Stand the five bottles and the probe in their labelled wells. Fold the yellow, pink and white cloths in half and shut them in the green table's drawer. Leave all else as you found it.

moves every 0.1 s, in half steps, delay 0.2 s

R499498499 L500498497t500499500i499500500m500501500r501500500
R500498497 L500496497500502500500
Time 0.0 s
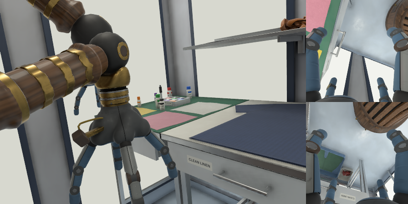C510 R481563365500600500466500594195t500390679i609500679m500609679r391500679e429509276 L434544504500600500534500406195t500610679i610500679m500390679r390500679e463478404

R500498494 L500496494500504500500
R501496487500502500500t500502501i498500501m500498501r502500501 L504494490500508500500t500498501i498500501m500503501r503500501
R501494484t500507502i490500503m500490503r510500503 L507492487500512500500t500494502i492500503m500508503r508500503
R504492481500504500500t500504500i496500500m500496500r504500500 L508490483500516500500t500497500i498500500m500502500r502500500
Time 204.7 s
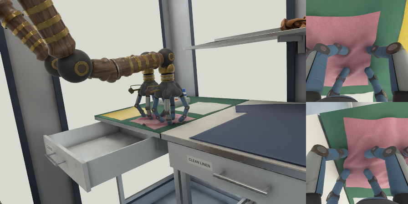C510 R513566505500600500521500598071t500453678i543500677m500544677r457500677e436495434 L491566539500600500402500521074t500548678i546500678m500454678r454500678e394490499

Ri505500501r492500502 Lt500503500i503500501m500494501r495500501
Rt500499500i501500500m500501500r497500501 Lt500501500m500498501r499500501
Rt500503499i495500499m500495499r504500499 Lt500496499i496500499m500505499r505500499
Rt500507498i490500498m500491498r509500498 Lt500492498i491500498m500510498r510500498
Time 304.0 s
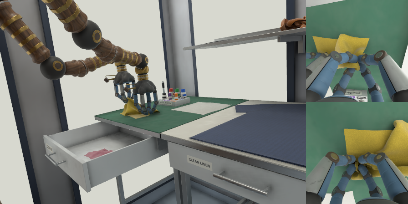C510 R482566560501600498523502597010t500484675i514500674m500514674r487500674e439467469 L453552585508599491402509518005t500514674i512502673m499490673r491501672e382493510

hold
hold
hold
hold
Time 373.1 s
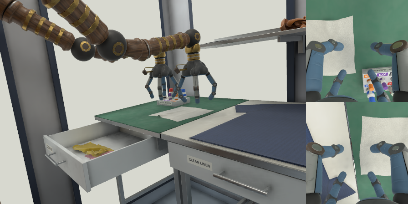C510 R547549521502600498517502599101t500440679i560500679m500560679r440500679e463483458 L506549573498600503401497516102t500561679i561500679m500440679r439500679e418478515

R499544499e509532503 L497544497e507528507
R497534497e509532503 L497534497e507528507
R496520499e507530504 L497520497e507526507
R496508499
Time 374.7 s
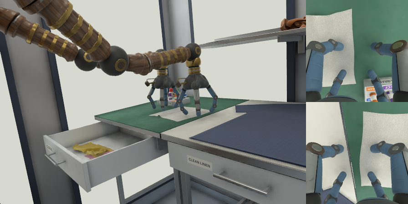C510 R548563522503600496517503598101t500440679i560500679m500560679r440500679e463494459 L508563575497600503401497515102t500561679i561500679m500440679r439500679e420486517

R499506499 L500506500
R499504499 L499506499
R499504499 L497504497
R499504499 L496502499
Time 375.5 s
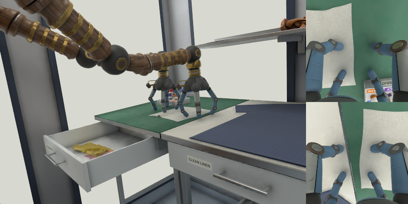C510 R548565522503600496517504598101t500440679i560500678m500560679r440500679e464493459 L509566576498600503401497515102t500561679i561500679m500440679r439500679e421483519

Rt500502500i498500501m500499501r502500500 L497502497t500498500i498500500m500501500r502500500
R496502499t500504499i495500499m500495499r506500499 L498502496t500496499i494500499m500505499r506500499
R496502502t500511497i486500497m500486497r515500497 Lt500489498i484500497m500515497r516500496
R496502502t500515496i478501495m500478495r521500495 L497502494t500485496i478499495m500521495r521500494
Rt500517495i475501493m500475493r524500493 L497500494t500481495i472499492m500528492r526500492
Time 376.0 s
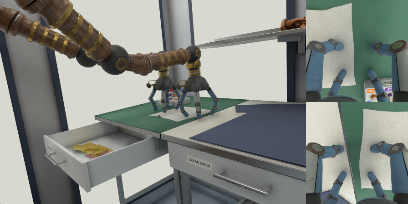C510 R548566522503600496517504598096t500443678i558499678m500558678r443500678e464493459 L509566576497600503401497515097t500558678i559501678m500442678r443500678e422483519

R496498499t500511498i485500497m500486497r514500497 L498498496t500487497i482500495m500517496r516500496
R494498500t500491504i513500505m500513505r486500505 L500496494t500509504i513500505m500486506r486500506
R496498502t500489505i516500506m500516506r483500506 Lt500512505i518500507m500482507r481500507
R496498502i513500504m500513504 L497496494m500485505
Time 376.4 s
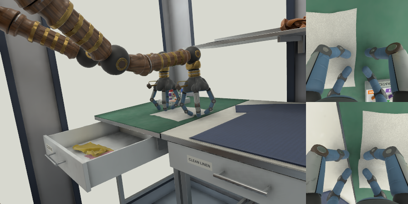C510 R547566523503600495517504598055t500460674i535500673m500535673r466500673e464493459 L509566575497600503401496515052t500539674i532500672m500468672r468500672e422483519

Rt500500501i505500502m500505502r498500501 L498500493t500500501i504500502m500494502r497500501
R494500503 Li503500502m500496502
Rt500502500i501500501m501500501 L500500494t500498500i501500501m500499501
R494502503t500503499i499500500m501499500r503500499 Lt500498499i499500500m500501500r502500499
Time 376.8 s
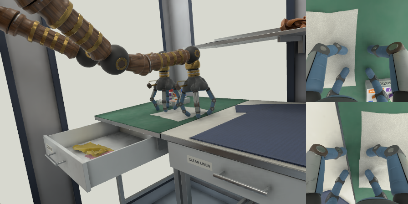C510 R547566523503600496517504598077t500450679i547500678m499547678r450500679e464493459 L510566575497600504401497515077t500550679i546500678m500454678r450500679e422483518

Rt500507498i492501498m501492498r509500497 L498502493t500494498i493500498m501507498r508500498
R494502500t500513496i483501495m501483495r519500494 Lt500488496i484499495m501515495r517500495
R494500500t500513496i481501494m501481494r519500494 L497500494t500488496i483499494m501517494r518500494
R496498502t500516494i478500491m501477491r522500492 L497498494t500484494i478500491m500522491r522500491
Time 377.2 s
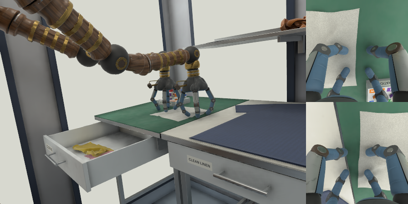C510 R547566524503600496517504598067t500456677i542499677m499543677r457500677e464493460 L510566574497600503401497515068t500545677i542501677m499458677r456500677e422482518

R496496502t500510497i487500496m500487496r512500496 L497496494t500489497i485500495m500515495r515500495
R496496502t500490505i513500507m500513507r487500507 L498496496t500507505i514500507m500486507r488500507
Rt500487507i520500510m500520510r481500510 L498496496t500512507m500480510
R497498500m500517507r484500507
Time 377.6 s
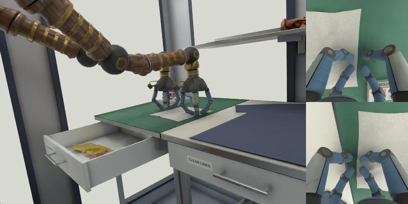C510 R546566525503600495517504598029t500472672i521500670m500521670r478500670e463493460 L511566573497600503401496515029t500528672i520500670m500479669r478500670e423482518

Lr494500502
Ri506500502m500507502 Li505500502m500495502
Ri507500502 Lm500495502
Rm500507502 Lm501494502
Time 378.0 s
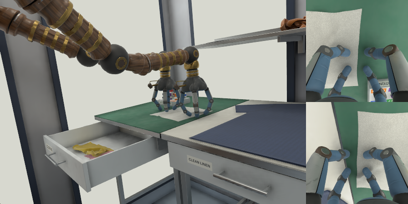C510 R546566525503600495517504598058t500459679i536500678m500537678r460500679e464492460 L511566573497600503401497515058t500540679i538500678m500463678r460500678e423482518

R497498500i507501502m500508502 L497498497i504500501m501494502
R496496499t500499500i508501502m500508502 L497496497t500501500i505500502m500493502r499500500
R497490497 L497490497m500493502
R497486497t500498500i506500501m500505501r498500500 L494486497t500502500i505500501m500492501r498500500
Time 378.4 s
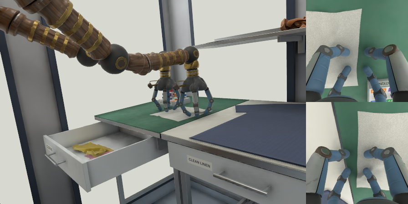C510 R546566525503600496517504598063t500459679i541500679m500542679r459500679e463492460 L511566573497600503401497515060t500541679i541500679m500461678r460500679e423482518

R497484497i501500500m500500499 L494484497i502500500m500497500
R498486496t500497500r497500500 L494484500t500502500i501500499m500500499r497500500
R501490496t500497500i499500499m500499499r497500500 L494488503t500503500r497500500
R503494494m500501500r497500500 L493494505i501500499r497500500
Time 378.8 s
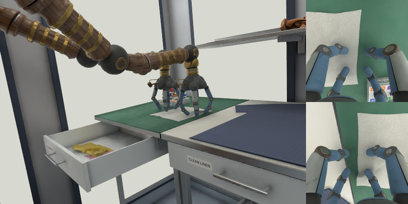C510 R546563525503600495517504598068t500457679i546500680m500545679r458500679e463493460 L511563573497600503401497515069t500543679i545500680m500454680r458500679e422483517

R501496493t500496500i502500499m500503500r496500500 L492498503t500504500i503500500m500497500r496500500
R501498493t500498500m500502500 L492496503t500502500m500498500
R501498493t500495500i505500500m500505500r495500500 L492496503t500505500i505500500m500495500r495500500
R501498493t500498500i503500500m500503500r497500500 L493498505t500502500i503500500m500498500r498500500
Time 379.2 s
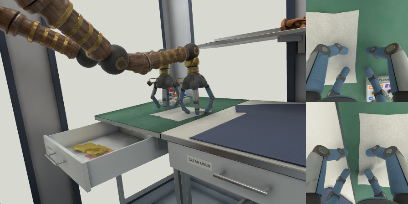C510 R547562524503600495517504598074t500453679i546500679m500546679r454500679e463493460 L510563574497600503401496515074t500547679i546500679m500453679r454500679e422484518

R501498493t500495500i506500500m500506500r494500500 L493498505t500506500i506500500m500495500r494500500
R503498491t500498500i502500500m500502500r498500500 L492496503t500502500i502500500m500498500r497500500
R504498493t500494500i506500500m500506500r494500500 L493498502t500506500i506500500m500494500r494500500
R503496494t500498500i502500500m500502500r498500500 L493498502t500502500i502500500m500497500r498500500
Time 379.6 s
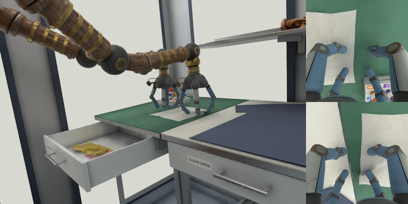C510 R547562523503600495517504598083t500449679i551500679m500551679r449500679e464493459 L509562576497600503401497515083t500552679i551500679m500449679r449500679e421484518

R501496493t500494500i506500500m500506500r494500500 L493496505t500506500i506500500m500494500r494500500
R501498493t500498500i502500500m500502500r498500500 L493496505t500502500i502500500m500498500r498500500
R501498493t500494500i506500500m500506500r494500500 L493498505t500506500i506500500m500494500r494500500
R501498493t500498500i502500500m500502500r498500500 L492498503t500502500i502500500m500498500r498500500
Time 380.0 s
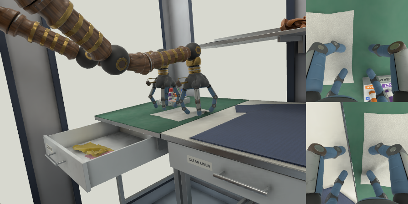C510 R548562521503600495517504598093t500443679i556500679m500556679r444500679e464493459 L508562577497600503401497515093t500557679i556500679m500444679r444500679e421484519

R501498493t500494500i507500500m500507500r493500500 L492496503t500506500i507500500m500493500r493500500
R501498493t500498500i502500500m500502500r498500500 L492496503t500502500i502500500m500497500r498500500
R503496491t500494500i507500500m500507500r493500500 L493498505t500506500i507500500m500493500r493500500
R503498491t500498500i502500500m500502500r498500500 L493498505t500502500i502500500m500498500r498500500
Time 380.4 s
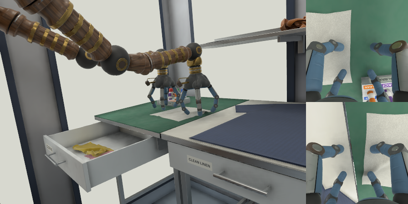C510 R549562520503600495517504598103t500438679i561500679m500561679r439500679e464493458 L507562578497600503401497515103t500562679i561500679m500439679r439500679e420484519

R503498494t500493500i507500500m500507500r493500500 L493496505t500506500i507500500m500493500r493500500
R501498496t500498500i502500500m500502500r498500500 L492498503t500502500i502500500m500498500r498500500
R501496493t500494500i507500500m500507500r493500500 L492498503500502500500t500507500i507500500m500493500r493500500
R501496493t500498500i503500500m500503500r497500500 L492498503t500502500i503500500m500498500r497500500
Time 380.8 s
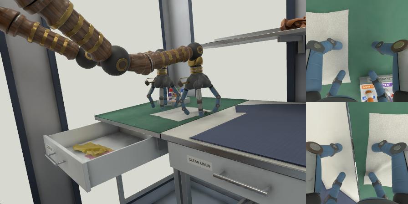C510 R550562519503600495517504598114t500433679i566500679m500566679r434500679e465494458 L507562579497600503401497515114t500567679i566500679m500434679r434500679e420484520

R501498493t500493500i507500500m500507500r493500500 L494496503t500507500i507500500m500493500r493500500
R501498493t500498500i503500500m500503500r498500500 L494496503t500502500i503500500m500497500r497500500
R501498493t500494500i507500500m500507500r493500500 L493496505t500506500i507500500m500493500r493500500
R503498494t500498500i503500500m500503500r497500500 L492498503t500502500i503500500m500497500r497500500
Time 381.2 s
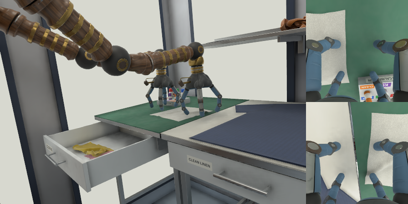C510 R551562518503600495517504598125t500427679i572500679m500572679r428500679e465494457 L506562581497600503401497516125t500572679i572500679m500428679r428500679e420484521

R501500496t500494500i506500500m500506500r494500500 L493502502t500506500i506500500m500494500r494500500
R500504494t500497500i503500500m500503500r497500500 L494504500t500503500i503500500m500497500r497500500
R500506494t500496500i504500500m500504500r496500500 L494504500t500504500i504500500m500496500r496500500
R498508496 L496506499r498500500
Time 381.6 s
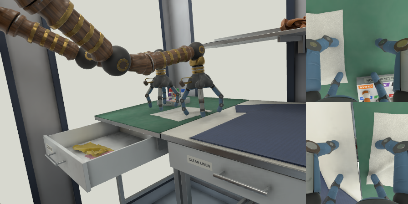C510 R552562517503600495517504598135t500423679i577500679m500577679r423500679e465494457 L505563582497600503401496516135t500577679i577500679m500423679r423500679e419485521

R499508499 L496508499
R499508499 L496508499
R499506499 L497506497
R499504499 L497504497
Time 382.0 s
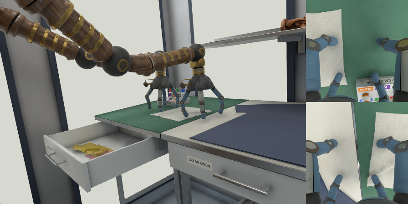C510 R552565517503600495517504598140t500420679i580500679m500580679r420500679e466494456 L505565582497600503401496516140t500580679i580500679m500420679r421500679e419485522

R497504497 L497504497501500501500
L496504499501500501500m500499500
Ri500499500
hold
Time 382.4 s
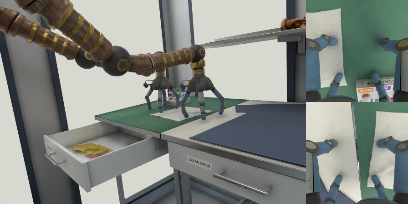C510 R552565517503600496517503598140t500420679i580501679m500580679r420500679e466494456 L505565582497600504401497516139t500580679i580500679m500421679r421500679e419484522

hold
Rt500501500i498500500m500499500 L496504496t500499500i498500500m499502500r502500500
R497504500t500506500i492500500m500492500r507500500 L497504494t500494500i492500500m499508500r509500500
R496504502t500514499i481500499m500481499r518500499 L500504494t500496500i496500500m500503500r504500500
R494502500t500515499i477500499m500478499r522500498 L498504496t500494500i491499500m501510500r508500500
